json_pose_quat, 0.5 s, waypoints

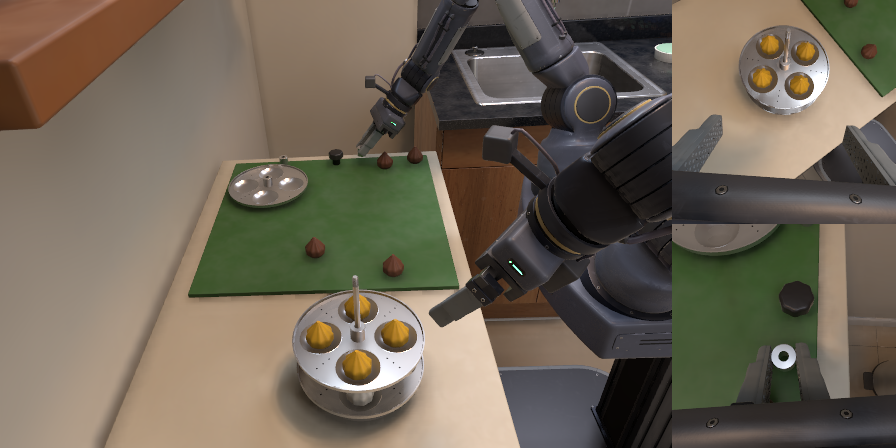R 486 -389 55, 62 8 -78, 13 -99 1, 21. L 382 369 283, 44 -36 -82, -64 -77 0, 110. Base. Camera 496 783 659, 5 -81 -58, -100 -2 -6
{"right": {"position": [0.486, -0.389, 0.055], "rotation": [0.019, -0.941, -0.064, -0.332], "gripper": 0.021}, "left": {"position": [0.382, 0.369, 0.283], "rotation": [0.100, 0.897, -0.326, 0.283], "gripper": 0.110}, "base": [0.000, 0.000, 0.000]}

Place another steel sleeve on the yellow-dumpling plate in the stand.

{"right": {"position": [0.491, -0.291, 0.117], "rotation": [0.038, -0.936, -0.109, -0.332], "gripper": 0.000}, "left": {"position": [0.382, 0.370, 0.283], "rotation": [0.101, 0.897, -0.325, 0.283]}}
